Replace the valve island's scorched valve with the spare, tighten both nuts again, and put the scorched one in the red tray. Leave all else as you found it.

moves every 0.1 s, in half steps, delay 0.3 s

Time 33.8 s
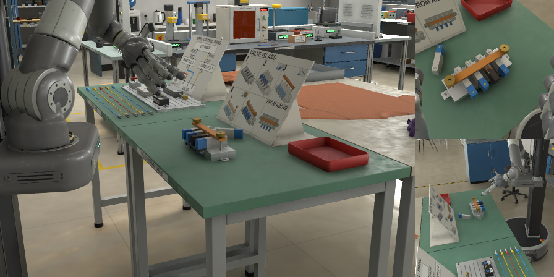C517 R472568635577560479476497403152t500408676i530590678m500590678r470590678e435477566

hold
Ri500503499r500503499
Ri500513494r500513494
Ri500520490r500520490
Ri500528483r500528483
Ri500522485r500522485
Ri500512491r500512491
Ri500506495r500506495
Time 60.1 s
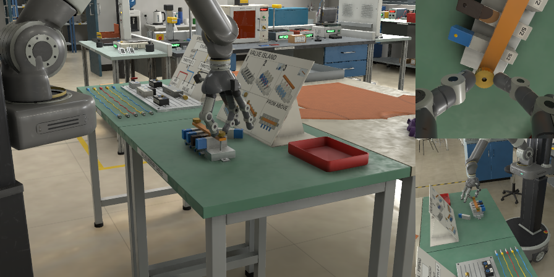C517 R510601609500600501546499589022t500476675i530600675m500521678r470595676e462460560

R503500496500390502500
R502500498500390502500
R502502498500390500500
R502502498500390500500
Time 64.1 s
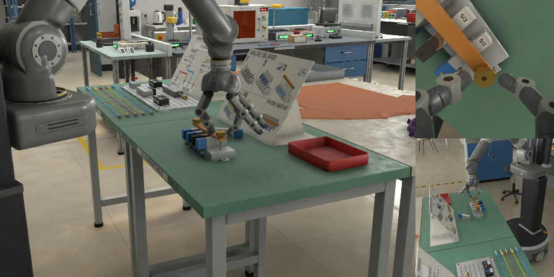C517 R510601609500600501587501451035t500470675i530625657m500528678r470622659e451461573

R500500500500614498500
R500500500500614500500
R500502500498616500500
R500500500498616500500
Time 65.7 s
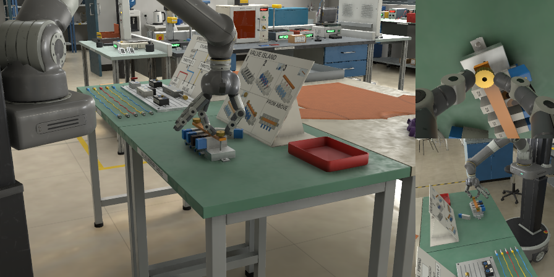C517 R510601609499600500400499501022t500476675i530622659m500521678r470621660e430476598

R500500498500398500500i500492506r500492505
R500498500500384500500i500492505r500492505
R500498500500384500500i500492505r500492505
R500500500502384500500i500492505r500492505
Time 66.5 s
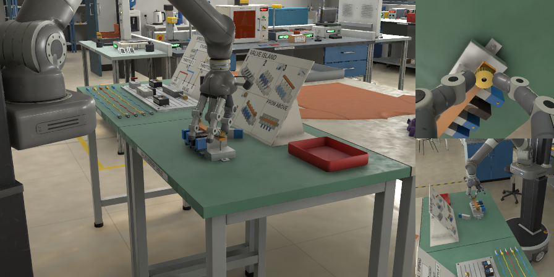C517 R510601609500600500477500403020t500476675i530603673m500520677r470602673e441465585

R500500500500384500500
R498500498500384502500
R498500498500384502500i500498500r500499501
R498500498500386500500
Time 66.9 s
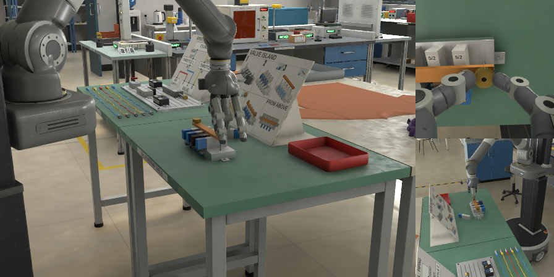C517 R510601609501600500553500415020t500476675i530599675m500520677r470596675e447462577

R498498498500386500500i500498501
R498500498500384502500i500498501
R500500498500384502500
R498500498500384500500
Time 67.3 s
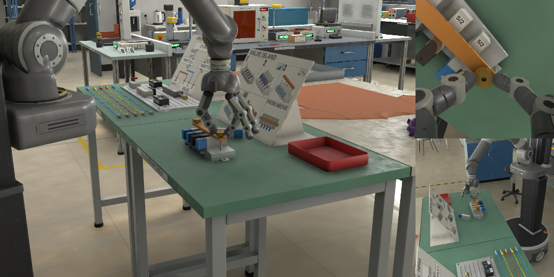C517 R510601609501600500599499488020t500477675i530597675m500520678r470595676e454460569

R498500498500384500500
R500500498500384502500
R500500498500386502500
R500500498500388500500
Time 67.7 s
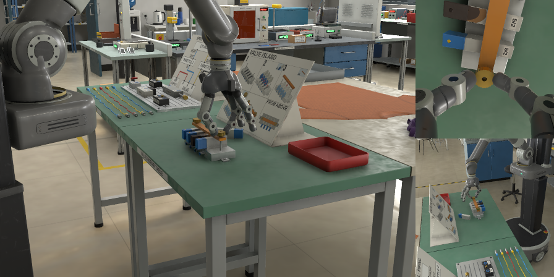C517 R510601609500600500571499570020t500477675i530595676m500521678r470595676e460460562

R500500498500388500500
R500500498500390500500
R500500498500390500500
R500500498500390500500
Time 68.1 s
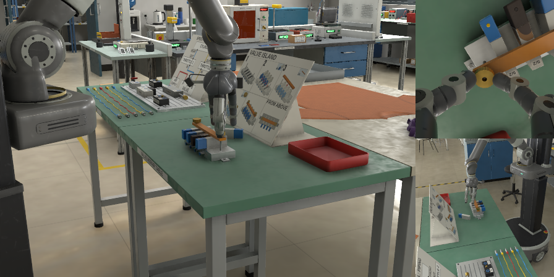C517 R510600609500600500491500600020t500477675i530595676m500521678r470595676e466461555

R500500498500390500500
R500500498500392500500
R500500498500394500500
R500500498500394500500
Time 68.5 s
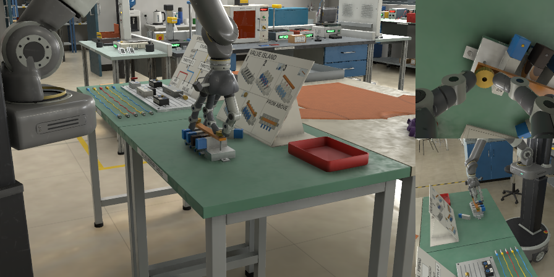C517 R510600609500600500419500559020t500477675i530595676m500521678r470595676e471463549

R500500498500396500500m500487496
R500500498500420500500t500504499m500494498e525518474
R500500500500458500500t500499500m500501500
R500500500500484500500t500498500m500502500
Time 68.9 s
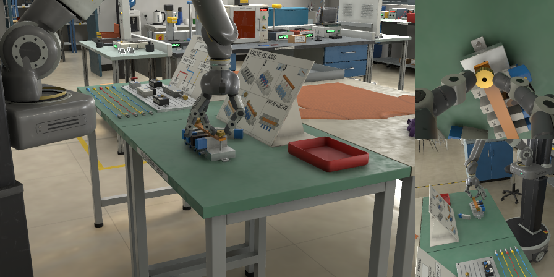C517 R510600609500600500404500471020t500477675i530595676m500520678r470595676e476466543

Rt500497500m500502500
Rt500496500m500503500
Rt500496500m500504500
Ri500508496m500504500r500508496
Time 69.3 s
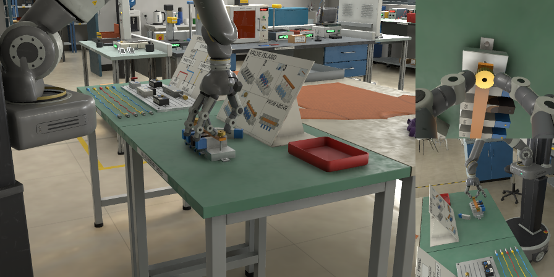C517 R510600609501600500412500452024t500475675i530595676m500523678r470595676e478467541

Ri500517491r500517491
Rt500498500i500517490r500517491
Ri500516489m500501500r500516489
Ri500514489r500514489
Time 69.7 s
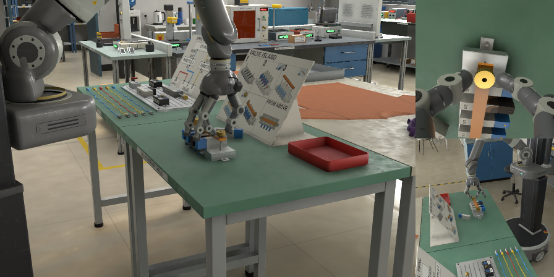C517 R510600609500600500412500452032t500471675i530599674m500527678r470599674e478467541

Ri500511492r500511491
Ri500507495
Ri500503497r500503497
R498500500500510500500r500502499
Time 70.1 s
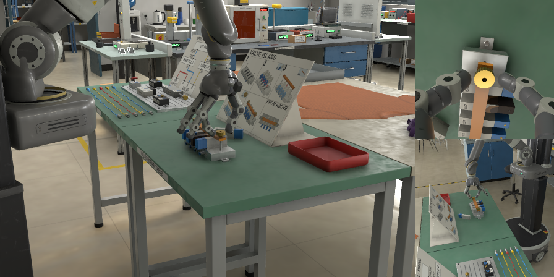C517 R510600609500600500412500452034t500470675i530619661m500528678r470619661e478467541

R498500500500550500500i500501499
R500500500500590500500i500503497
R502500500500606500500i500503497
R500498500500608500500i500505496
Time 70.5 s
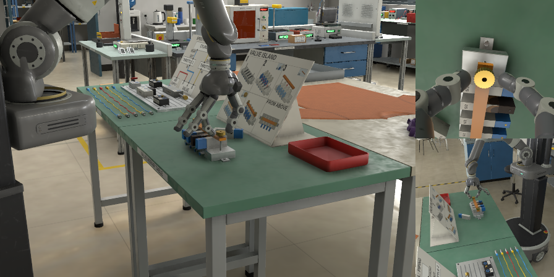C517 R510601609500600500408500460035t500470675i530621661m500528678r470625657e477466542

R500500500500608500500i500503497
R500500500500608500500
R500500500500608500500i500504496
R500498500500610500500i500503497
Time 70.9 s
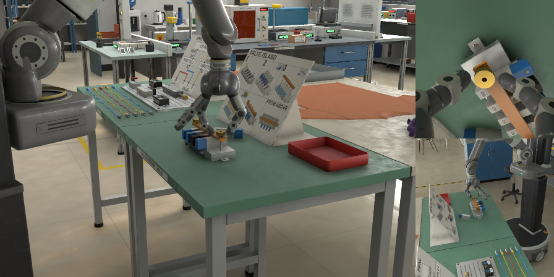C517 R510601609500600500408500538035t500470675i530621660m500528678r470625657e472464548

R500498500500612500500
R500500500500612500500
R498500500500612500500i500503497
R498500500500612500500
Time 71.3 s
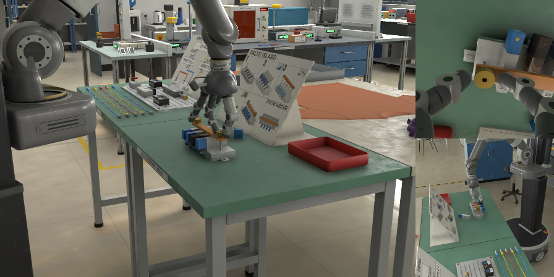C517 R510600609500600500468500595035t500470675i530620661m500528678r470625657e467462554

R500500500500612500500i500503497
R500500500500612500500i500506494
R500500500500612500500
R498500500500612500500
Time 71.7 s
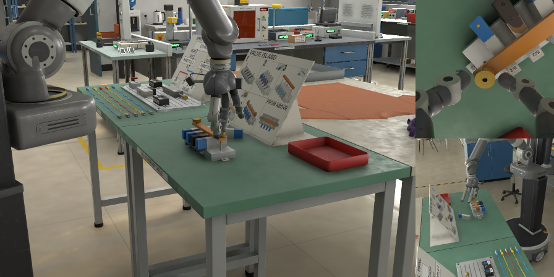C517 R510601609500600500552500586035t500470675i530618663m500528678r470625657e462460561

R500500500500612500500
R500500500500612500500
R500500500500612500500
R498500500498612500500i500503497
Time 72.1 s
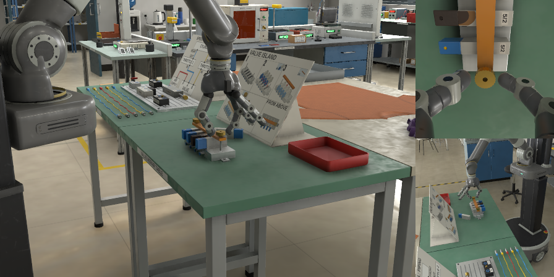C517 R510601609500600500599500515035t500470675i530619662m500528678r470625657e456460567

R500500500498612500500
R500500500500612498500i500506495
R500500500500612498500e473508528
R500500500500612500500
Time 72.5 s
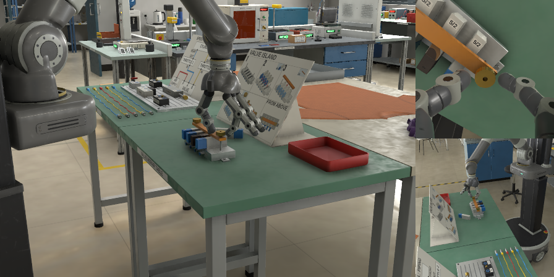C517 R510601609500600500575500434035t500470675i530618663m500528678r470625657e449462575

R500500500500612500500
R500500500498612500500
R500502500498612500500
R500500500500612500500
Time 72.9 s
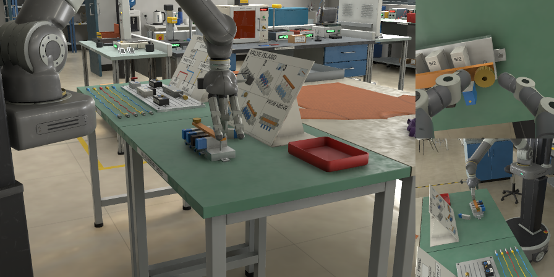C517 R510601609500600500487500401035t500470675i530624658m500528678r470625657e443464582

R500500500500610500500
R500500498498608500500t500501501m500497500
R500502500498578498500t500510501m500489500
R500502500500536498500t500511500m500488500
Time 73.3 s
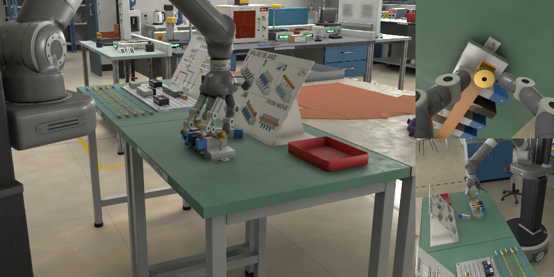C517 R510601609499600500416500446035t500470675i530624657m500528678r470625657e436469591

R500500498500512500500t500512500m500494500
Rt500502498i500499500m500495497r500499501
Rt500505497i500496503m500489495r500495504
Rt500508495i500493506m500484493r500493506
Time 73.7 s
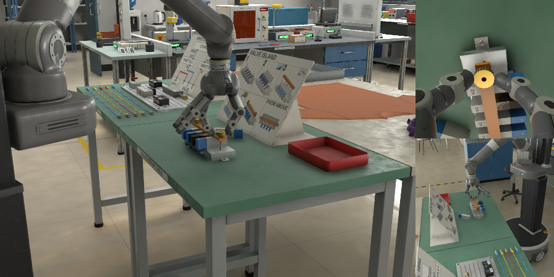C517 R510601609500600500402500481023t500475677i530624657m500522679r470625657e432473595

Rt500509496i500492506r500493506
Rt500510497i500492506m500485495r500492506
Ri500492506r500492506
R502496498i500492505r500492506
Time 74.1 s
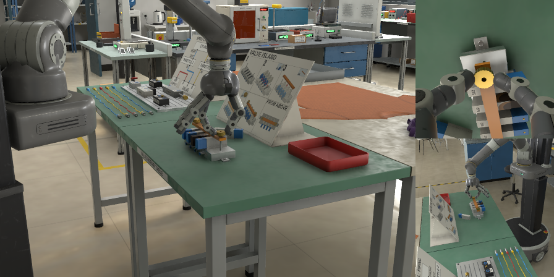C517 R510601609500600499402500481022t500475675i530618662m500521678r470619662e432473595

Ri500492505r500492505
Ri500492505r500492505
Ri500492505r500495503
Ri500492505r500495503
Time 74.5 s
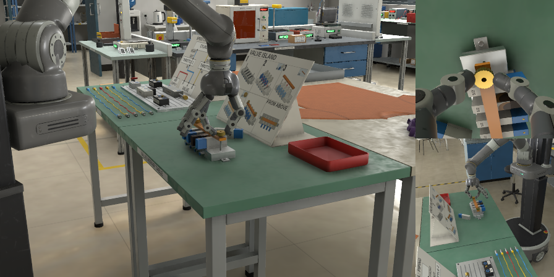C517 R510601609500600499402500481022t500476676i530608669m500521678r470609669e432473595

R500498498500482500500
R500498498500438500500
R500498498500402500500
R500498498500388500500
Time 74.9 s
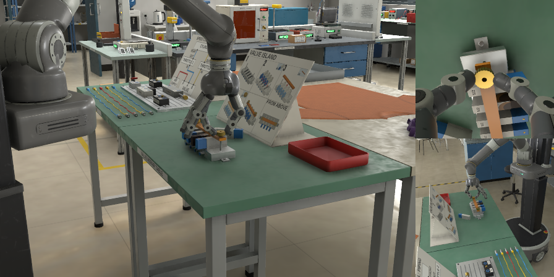C517 R510601609500600499402500479022t500476676i530600674m500521678r470603673e432472594

R500498498500386500500e538468455
R500498500502386500500
R500498500502388500500
R500498500500388500500
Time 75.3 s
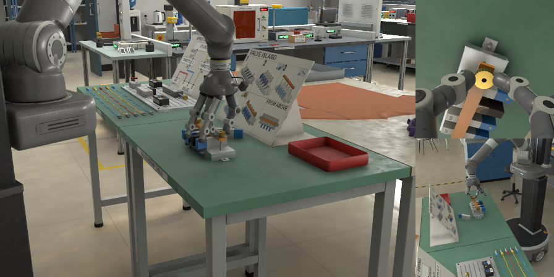C517 R510601609500600499442500419021t500476676i530598675m500520678r470602674e439466586

R498498500500388500500
R498498498500388502500
R498498498500388502500
R500498500500388500500
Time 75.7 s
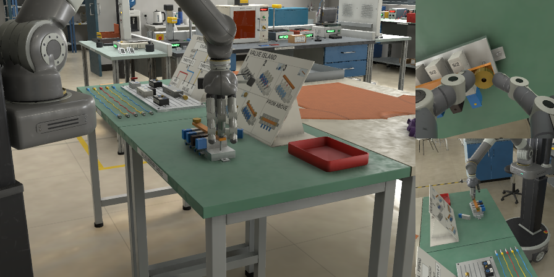C517 R510601609501600500525500403021t500476676i530598675m500520678r470601674e447462578

R498498500500386500500
R498498498500386502500
R498498498500388502500
R498498498500388500500
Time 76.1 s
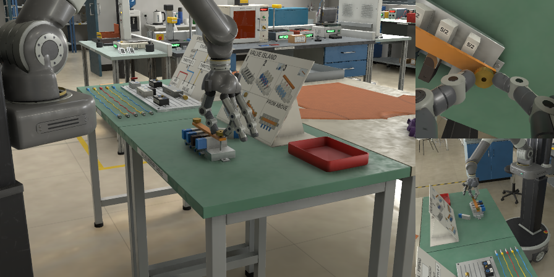C517 R510601609501600500590499457021t500476676i530598675m500520678r470601674e453460571

R498498498500388500500
R498498498500388502500
R498498498500388502500
R498498498500388502500
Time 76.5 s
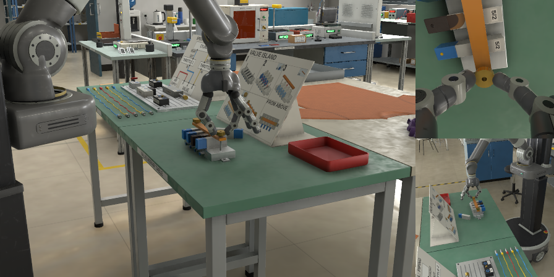C517 R510600609501600500586499551021t500477676i530598675m500521678r470601674e459460563

R498498498500388500500
R498500498500388500500
R498498498500388502500
R498498498500388502500
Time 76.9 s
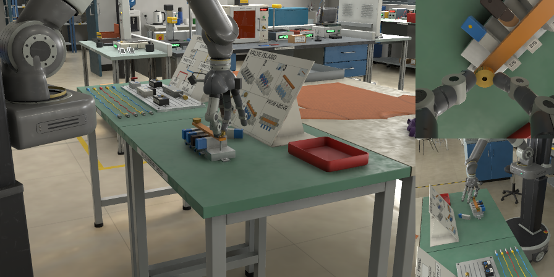C517 R510600609500600500516500599021t500477676i530598675m500521678r470601674e465461557

R498500498500388500500
R498498498500390500500
R498498498500392500500
R500500498500394500500
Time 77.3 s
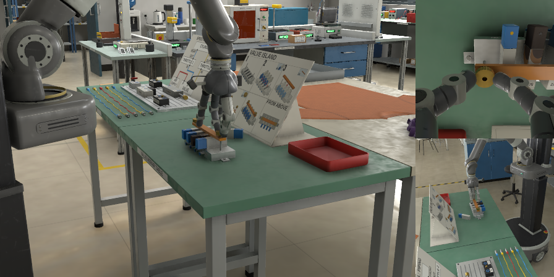C517 R510600609500600500444500583021t500477676i530598675m500521678r470601674e470462550

R500502498500394500500
R500500498500394500500
R500500498500400500500e528520468
R500498498500432500500e525520470
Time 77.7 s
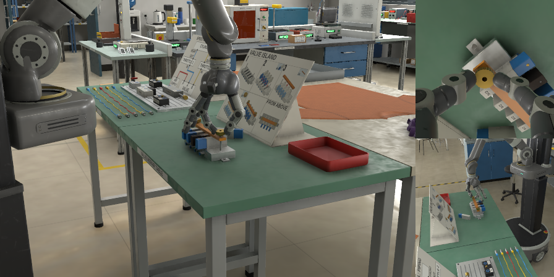C517 R510600609500600500400500503021t500477676i530598675m500521678r470601674e475465545

R500494498500470500500
R500488500500492500500
R500486500e499496492
R500486500
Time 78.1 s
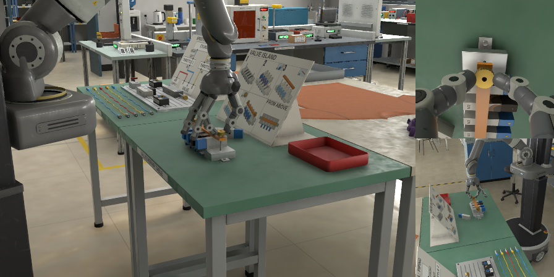C517 R510600609500600500412500453021t500477676i530598675m500520678r470601674e479468539

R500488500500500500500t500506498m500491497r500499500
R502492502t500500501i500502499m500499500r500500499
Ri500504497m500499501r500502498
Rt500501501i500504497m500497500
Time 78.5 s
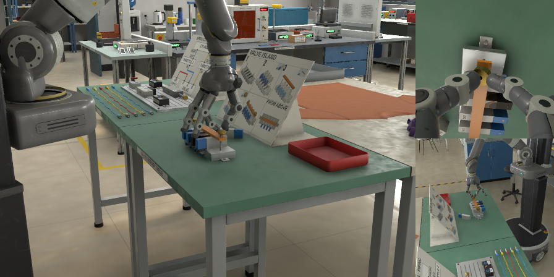C517 R510597609500600500412500452004t500484673i530598675m500511675r470601674e479467538

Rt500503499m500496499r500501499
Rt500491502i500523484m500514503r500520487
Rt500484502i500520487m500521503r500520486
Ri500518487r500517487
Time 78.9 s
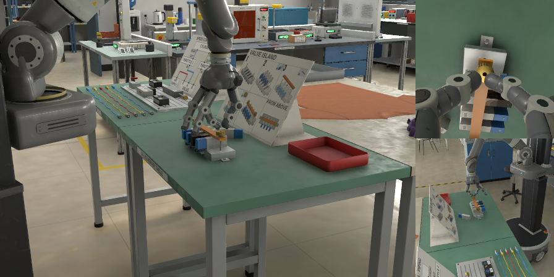C517 R510596609500600500412500452001t500484674i530601673m500508675r470602672e479467538

R500498500r500506494
Rr500505496
R500498500
hold
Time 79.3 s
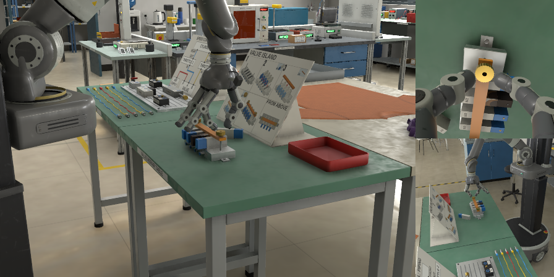C517 R510596609500600500412500452033t500471676i530623658m500527678r470619662e479467538

Rr500504496
hold
Rr500503497
Rr500504496
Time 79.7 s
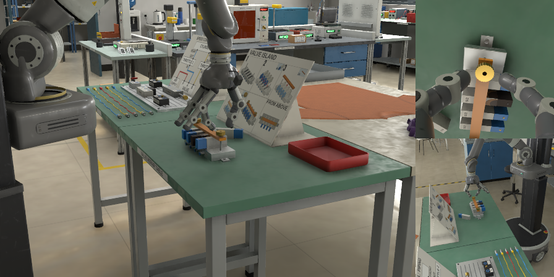C517 R510596609500600500412500452036t500469676i530624657m500529678r470622660e479466538

Rr500503497
Rr500505496
R500500500500512500500t500501500m500499500
R500504500500552500500r500503497
R500506500500586500500
R500506502500600500500
R500504502500606500500
R498506500500606500500
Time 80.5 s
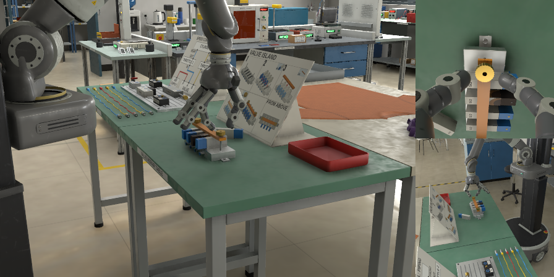C517 R510597609500600500401500486035t500470676i530624657m500528678r470625657e477465540

R500506500500604500500
R500506500500604500500
R500506500500606500500
R498506500500606500500
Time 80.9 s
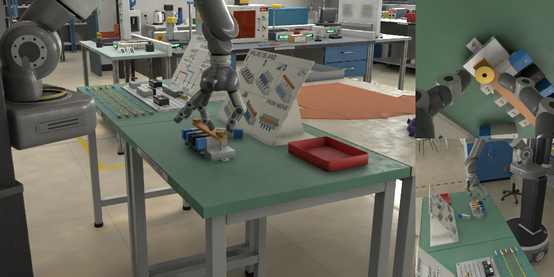C517 R510598609500600500416500554035t500470676i530624657m500528678r470625657e473463546

R500506500500608500500
R500506498500610500500
R500506500500610500500t500502500m500499500
R498504500500580500500t500510500m500490500
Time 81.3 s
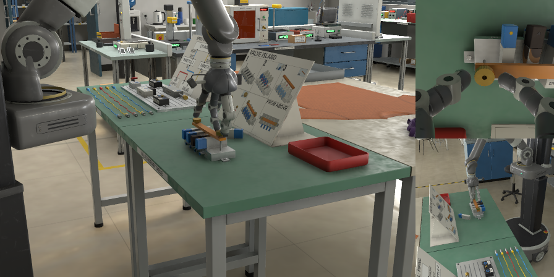C517 R510600609500600500483500598035t500470676i530624657m500528678r470625657e468462552

R500502500500540500500t500512500m500489500
R500500498500514500500t500511500m500489500
Rt500502499i500499501m500496498r500499501
Rt500505497i500494505m500490495r500493506
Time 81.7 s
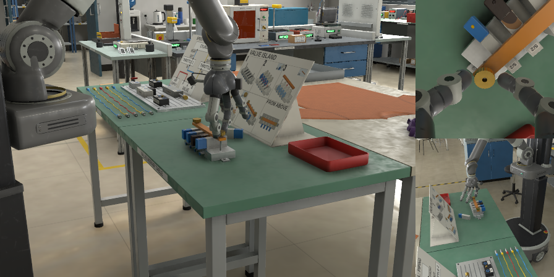C517 R510601609500600500549500587026t500474676i530624657m500523678r470625657e465461557

Rt500508495i500493506m500485493
Ri500492506m500486494r500492506
Rt500511497i500492506m500485495r500492506
R500498500500486500500t500510497i500492506r500492506
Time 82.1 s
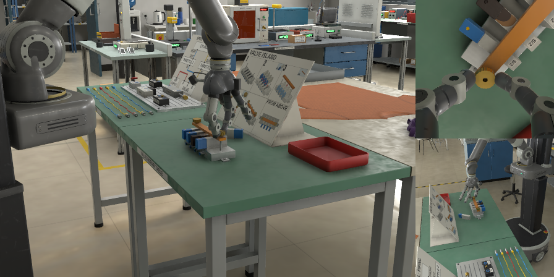C517 R510601609500600500552500585023t500476676i530621660m500522678r470621660e464461557

R500498500500444500500i500492505r500492505
R500498500500406500500i500492505m500485495r500492505e525506472
R500498498500390500500i500492505r500492505
R500500498500388500500i500492505r500492505
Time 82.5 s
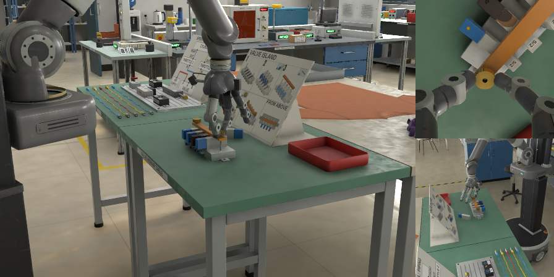C517 R510601609500600500535500594021t500477676i530611668m500521678r470611668e466461556

R500500500500388500500i500492505r500492505
R500500500500390500500
R500500500500392500500
R500500500500394500500
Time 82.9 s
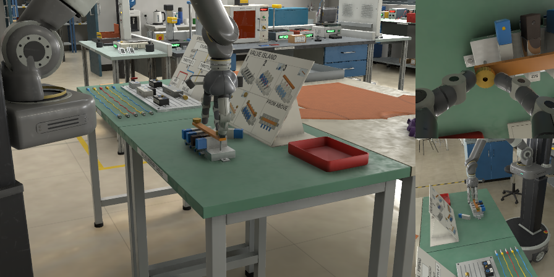C517 R510600609500600500452500588021t500477676i530601674m500521678r470601674e471463549

R502502502500394500500i500500499
R501502506502394500500
R500502502502394500500e525518470
R498502498500398500500i500497501e538532455
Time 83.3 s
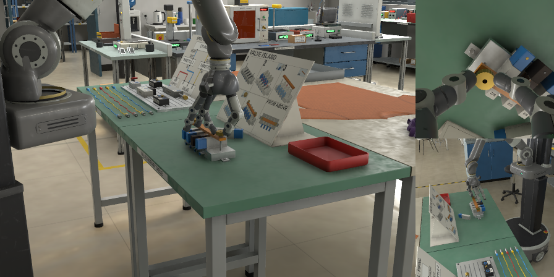C517 R510600609500600500403500525020t500478675i530598676m500521678r470598675e476465544

R498502498500428500500e537534457
R500500498500466500500
R500494500e508506489
R500490500t500504499i500502499m500493498r500502499
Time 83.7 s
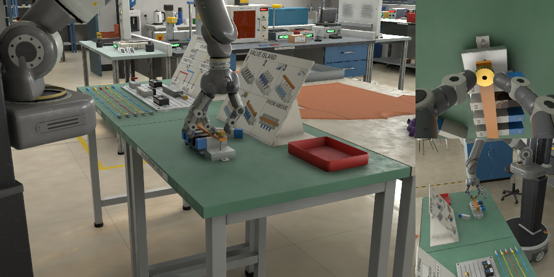C517 R510600609500600500410500456019t500478675i530596676m500520677r470598675e483471535

R502490498i500508496r500505497
R502488500i500509495r500506496
R500490502500500500500t500500501m500497499
Rt500502500m500496499
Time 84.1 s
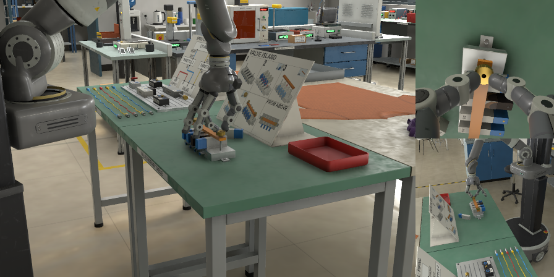C517 R510598609500600500412500452009t500483674i530596676m500515676r470599675e483471534

Rt500500502i500522485m500502503r500522485
Rt500499501i500520486m500502502r500520486
Rt500496501i500516488m500506502r500516488
Rt500488501m500513501
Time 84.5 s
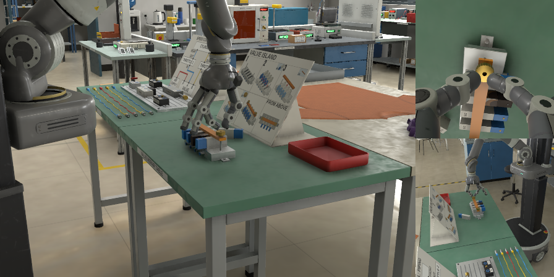C517 R510596609500600500412500452005t500483674i530604671m500512675r470605671e483470533

Rt500487501m500514501
Rt500489500r500501499
R500498500
hold
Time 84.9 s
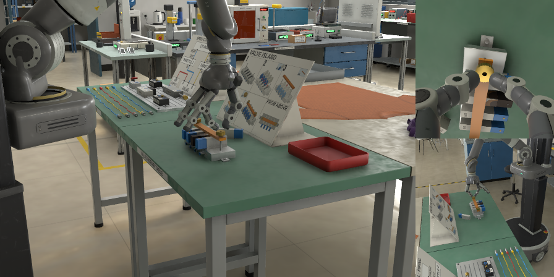C517 R510597609500600500412500452021t500477676i530624657m500521678r470624658e483470533

Rt500499500
hold
hold
hold
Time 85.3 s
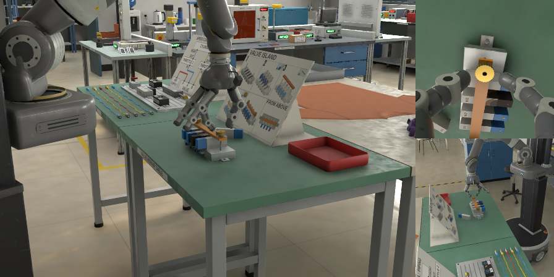C517 R510596609500600500412500452037t500469676i530624657m500529678r470625657e483470533

R498502500500542500500t500501500m500499500e472476534
R500504500500586500500e459466552
R500504502500602500500
R500506498500604500500
R503506496500606500500
R500506500500606500500
